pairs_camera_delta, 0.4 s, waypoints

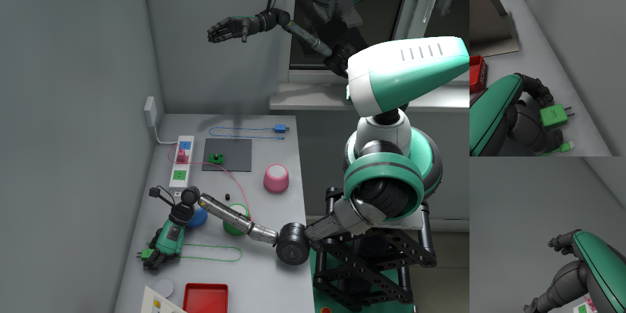R -24 -382 1331, -40 68 -61, -91 -28 29, 96, tips 15 -12 123, 21 106 124, 4 106 125, -13 107 122, -28 104 102. L -252 293 1256, -56 57 59, 2 -71 70, 47, tips 15 -16 124, 23 -78 125, 6 -78 124, -10 -41 66, -22 -39 59. Base. Camera 1962, -1 -71 -71

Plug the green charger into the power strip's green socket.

R: position x=-1 y=+1 z=+0 rotation rx=+0.0 ry=+0.0 rz=+0.0 | L: position x=+0 y=+2 z=+2 rotation rx=+0.1 ry=+0.0 rz=-0.1 grip=-11 thumb thumb_x=+0 thumb_y=-5 thumb_z=+0 index index_x=+0 index_y=+7 index_z=+0 middle middle_x=+0 middle_y=+4 middle_z=+1 ring ring_x=+0 ring_y=+0 ring_z=+0 little little_x=+0 little_y=+0 little_z=+0 | base forward=+0 left=+0 turn_left=+0.0
